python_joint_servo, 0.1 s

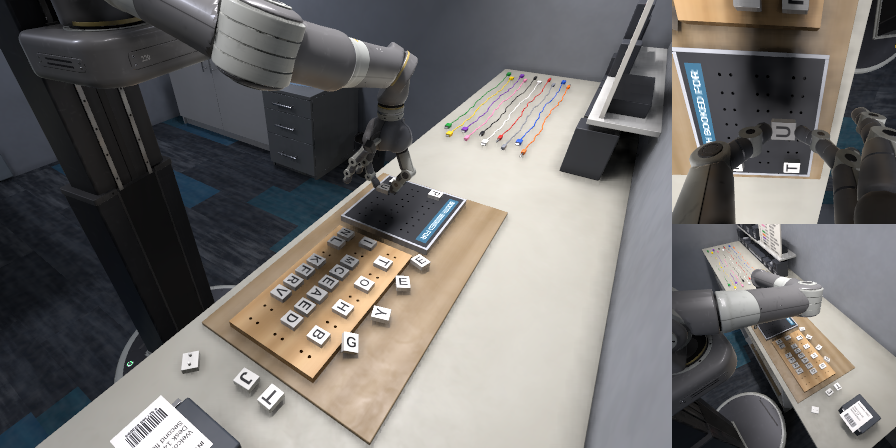R joints 16 102 72 98 101 -89 122, 491 303 873, 0 -1 -100, -99 17 0, 29, tips 0 -28 175, 30 96 176, 0 24 178, -30 99 175. Torso joints 977. Camera 755 -492 1373, -36 71 -60, 90 44 -2
arm.servo_j([0.278, 1.786, 1.249, 1.717, 1.757, -1.548, 2.132])
arm.gripper.move(0.029)
arm.move_thumb(0.000, -0.028, 0.175)
arm.move_index(0.030, 0.096, 0.176)
arm.move_middle(0.000, 0.024, 0.178)
arm.move_ring(-0.030, 0.099, 0.175)
torso.move(0.977)

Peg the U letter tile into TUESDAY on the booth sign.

arm.servo_j([0.145, 1.819, 1.280, 1.609, 1.752, -1.546, 2.156])
arm.gripper.move(0.015)
arm.move_thumb(0.000, -0.021, 0.174)
arm.move_index(0.030, 0.094, 0.177)
arm.move_middle(0.000, 0.016, 0.175)
arm.move_ring(-0.030, 0.097, 0.176)
